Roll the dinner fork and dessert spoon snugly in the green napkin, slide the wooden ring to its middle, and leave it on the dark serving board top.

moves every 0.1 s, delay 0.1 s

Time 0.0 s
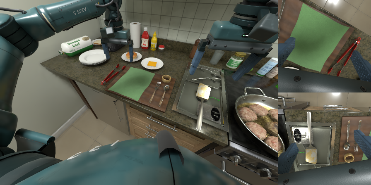C548 R554550312500600501402500521110e613507266 L476567363500600500402500522110e417527319

hold
B501501500
B504505500
B508510499
B512515499
B516520499
B519524498
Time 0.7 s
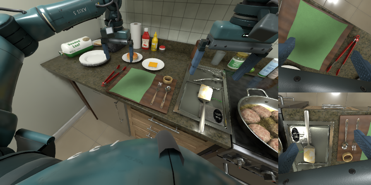C548 R554550312500600501402500521110e613508266 L476567363500600500402500522110e417527319

B522527498
B525530498
B527533497
B529536497
B529536498
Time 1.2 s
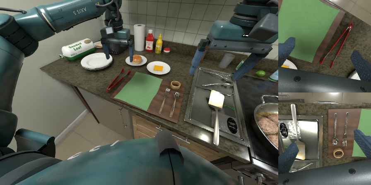C548 R554550312500600501402500521110e613508266 L476567363500600500402500522110e416527319

B530537498
B530537497
B529535497
B528534497
B526532498
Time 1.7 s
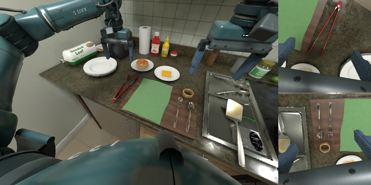C548 R554550312500600501402500521110e613507266 L476567363500600500402500522110e417527318

B524530498
B521526498
B518522498
B515518499
B511514499
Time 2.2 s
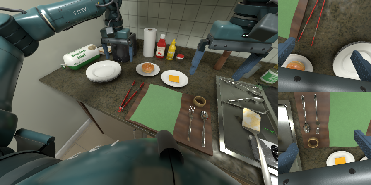C548 R554550312500600501402500521110e612507267 L476567363500600500402500522110e416527319

B507509499
hold
hold
hold
hold
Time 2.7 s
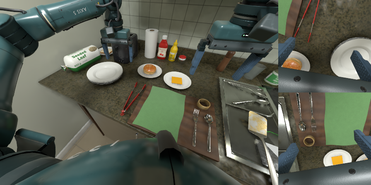C548 R554550312500600501402500521110e613507266 L476567363500600500402500522110e417527319

hold
hold
hold
R502508498500501500460
R504517497500502500460
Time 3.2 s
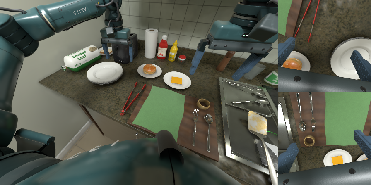C548 R554550312500600501402500521110e614508266 L476567363500600500402500522110e417527319

R507530495500503500460
R510541494500504500460
R513551492500505500460
R514558490500506500460e515523491
R515561489499507500466e514523491
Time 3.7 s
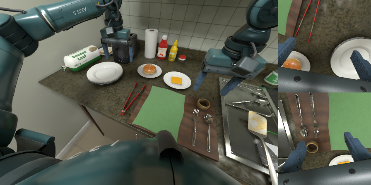C548 R560571309500600501404500528065e621518263 L476567363500600500402500522110e417527319

R514559490500506500500e512526493
R513559491500506500500e510525494
R512555492500505500500
R508547494500503500500
R504541496500502500500
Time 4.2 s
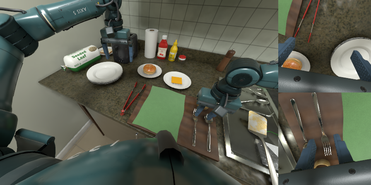C548 R567602304500600500408500538036e625531260 L476567363500600500402500522110e417526319

R502529499
R501519500
R500510500
hold
hold
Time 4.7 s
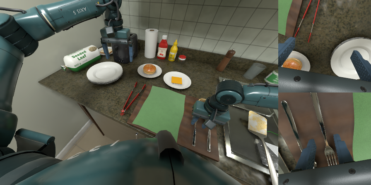C548 R567614304500600500408500539036e625536262 L476567363500600500402500522110e417526319

R500500500
R500502500
R500505500
R500506500
R499505500500499500500
R499505501
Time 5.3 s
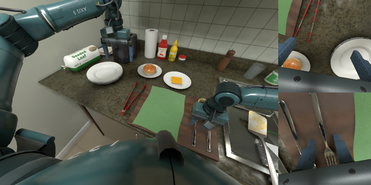C548 R567616304500600500408500539036e625536262 L476567363500600500402500522110e417527319

R500505501
R500505500
R500506500
R500506500e499500502
R500505500e499499502
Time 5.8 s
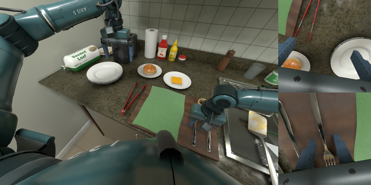C548 R567620304500600500408500538036e624538263 L476567363500600500402500522110e417526319

R500505500e499499502
R500506500e499501502
R500505500e499504501
R500505499e499503501
R500505499
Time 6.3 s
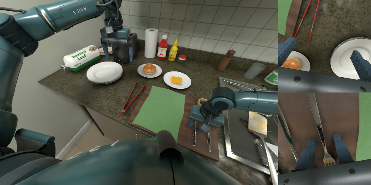C548 R567622304500600500408500539036e624538264 L476566363500600500402500522110e417526319

R500505500
R500506500
R500500500
hold
hold
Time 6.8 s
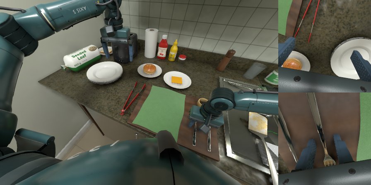C548 R567622304500600500408500538036e624538264 L476566363500600500402500522110e417526318

hold
L500499500
hold
R501499500500500500464
R501498500
R500498500
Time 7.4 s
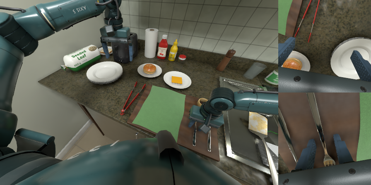C548 R567622304500600500408500538031e624538264 L476566363500600500402500522110e417526319

hold
hold
hold
hold
R500492500
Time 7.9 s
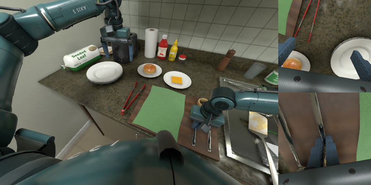C548 R567622304500600500408500539007e624538264 L476566363500600500402500522110e417526319

R499484500
R496479503
R490478507
R479484513499501500500
R468492521500502500500e478493532
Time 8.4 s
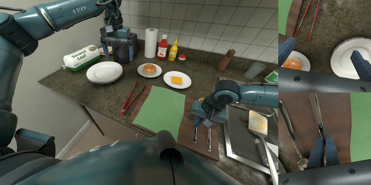C548 R564613306500600500408500539007e622534267 L476566363500600500402500522110e417526319

R458497527500502500500e466495542
R451499532500502500500
R450500532500502500500
R452500531501503500500
R460502525
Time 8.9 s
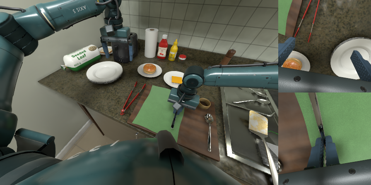C548 R542611319500600499409501542007e605533285 L476566363500600500402500522110e417526319

R470506519501501501500e471505518
R481514512
R491519506
R497520502500501500500
R500516500
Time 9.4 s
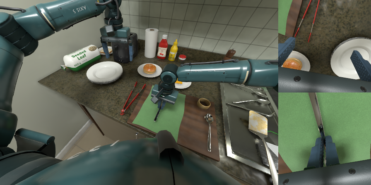C548 R527618328500600500410500544007e590539295 L476566363500600500402500522110e417526319

R500509500
R500503500500500500523
hold
hold
hold
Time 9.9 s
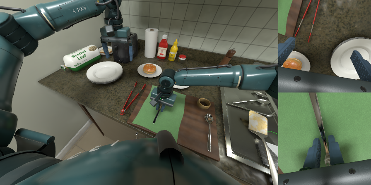C548 R527621328500600499411500545025e590540295 L476566363500600500402500522110e417526319

hold
hold
R500491500
R501482500501499500506
R506478498
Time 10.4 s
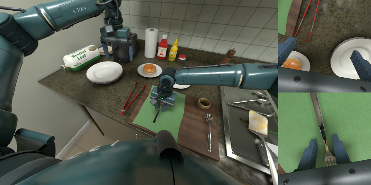C548 R528617328500600500410500544031e591538294 L476566363500600500402500522110e417526319

R514479493
R528485486e527485483
R541493478500499500500
R550498472500498500500
R556499470
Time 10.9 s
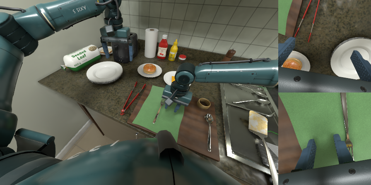C548 R545610319500600501410500543036e607533283 L476566363500600500402500522110e417526319

R557499469499498500500e543497453
R558499468
R555498470499498500500
R549500473
R539505479500499499500
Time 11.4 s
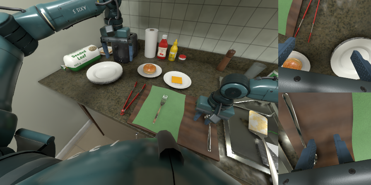C548 R575610304499600501408499540036e629534254 L476566363500600500402500522110e417526319

R526510486
R513514494
R504516498
R501510500
R500503501
